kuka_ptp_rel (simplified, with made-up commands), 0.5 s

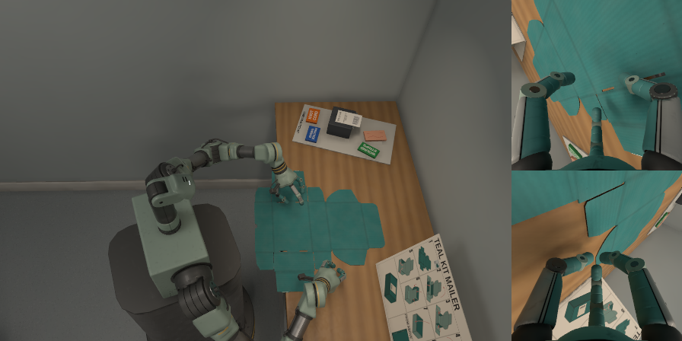R joints 23 38 -21 120 69 -84 34, 542 -195 893, 64 41 -65, 58 29 76, 12, tips 0 -14 147, 12 7 146, -12 7 146. L joints 43 38 -37 108 97 -96 53, 533 137 903, 29 -53 -80, -84 25 -48, 74, tips 0 45 146, 39 -22 147, -39 -23 147. Torso joints 364. Base. Camera 67 -612 2356, 20 53 -82, 93 -36 0

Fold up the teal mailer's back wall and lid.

R: PTP_REL {A1 6.73, A2 0.26, A3 -0.39, A4 -20.26, A5 27.59, A6 3.83, A7 -40.37}
R: GRIP(12.0)
L: PTP_REL {A1 -3.17, A2 -1.09, A3 -0.63, A4 2.72, A5 9.08, A6 2.83, A7 0.30}
L: GRIP(74.6)
